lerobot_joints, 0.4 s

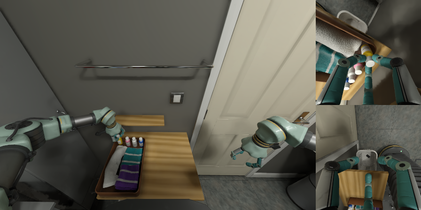R joints 80 79 -91 117 -128 93 42, 397 -424 183, 9 0 -100, -86 51 -8, 51, tips 0 -34 147, 29 17 146, -29 17 147. L joints 81 42 -101 84 -125 76 85, 588 277 104, 19 0 -98, 50 86 10, 17, tips 0 19 146, 13 -7 146, -14 -8 146. Torso joints 506. Base. Head 0 35. Camera 115 -1 708, 82 0 -58, 0 -100 0
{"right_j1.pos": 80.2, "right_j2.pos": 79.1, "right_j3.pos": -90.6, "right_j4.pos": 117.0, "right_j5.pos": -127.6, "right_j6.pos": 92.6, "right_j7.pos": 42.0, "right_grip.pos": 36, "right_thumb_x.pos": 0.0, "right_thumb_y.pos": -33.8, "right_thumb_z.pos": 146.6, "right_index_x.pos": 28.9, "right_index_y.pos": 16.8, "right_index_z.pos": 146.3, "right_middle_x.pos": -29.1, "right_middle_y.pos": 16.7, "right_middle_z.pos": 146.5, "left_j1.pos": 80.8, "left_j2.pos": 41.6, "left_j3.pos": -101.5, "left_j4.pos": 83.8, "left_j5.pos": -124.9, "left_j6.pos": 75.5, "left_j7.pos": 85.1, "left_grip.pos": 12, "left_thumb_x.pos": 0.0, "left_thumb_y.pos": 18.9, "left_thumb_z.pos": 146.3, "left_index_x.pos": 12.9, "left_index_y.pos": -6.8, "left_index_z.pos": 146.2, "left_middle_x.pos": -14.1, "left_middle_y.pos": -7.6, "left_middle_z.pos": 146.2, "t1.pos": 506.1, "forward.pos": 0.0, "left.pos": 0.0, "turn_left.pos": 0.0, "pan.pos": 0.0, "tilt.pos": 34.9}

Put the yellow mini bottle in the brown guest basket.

{"right_j1.pos": 80.2, "right_j2.pos": 79.1, "right_j3.pos": -90.6, "right_j4.pos": 117.0, "right_j5.pos": -127.6, "right_j6.pos": 92.6, "right_j7.pos": 42.0, "right_grip.pos": 36, "right_thumb_x.pos": 0.0, "right_thumb_y.pos": -34.0, "right_thumb_z.pos": 146.6, "right_index_x.pos": 29.2, "right_index_y.pos": 17.1, "right_index_z.pos": 146.3, "right_middle_x.pos": -29.1, "right_middle_y.pos": 17.0, "right_middle_z.pos": 146.3, "left_j1.pos": 79.0, "left_j2.pos": 40.7, "left_j3.pos": -101.3, "left_j4.pos": 82.0, "left_j5.pos": -125.2, "left_j6.pos": 74.0, "left_j7.pos": 85.2, "left_grip.pos": 2, "left_thumb_x.pos": -0.5, "left_thumb_y.pos": 9.6, "left_thumb_z.pos": 142.2, "left_index_x.pos": 9.5, "left_index_y.pos": -3.8, "left_index_z.pos": 144.6, "left_middle_x.pos": -5.0, "left_middle_y.pos": 2.1, "left_middle_z.pos": 140.2, "t1.pos": 506.1, "forward.pos": 0.0, "left.pos": 0.0, "turn_left.pos": 0.0, "pan.pos": -0.1, "tilt.pos": 34.9}
